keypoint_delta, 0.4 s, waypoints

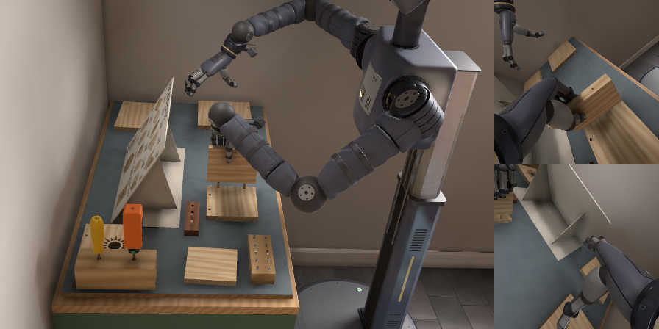R -46 886 1750, -1 100 0, -87 0 -50, 96, tips 15 -36 106, 21 129 107, 4 130 108, -12 131 105, -30 123 86. L 18 943 1464, 3 100 1, -7 1 -100, 12, tips 16 -31 124, 20 -59 126, 4 -58 125, -12 -56 121, -28 -55 109. Base. Camera 1093, 4 55 83, 100 -8 0

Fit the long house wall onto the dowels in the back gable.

R500500500500500499500501500t500500500i500499501m500500500r500500500l499502498 L500502500502499513500499489t499477492i500514495m500505498r500502499l500500500 B500500500
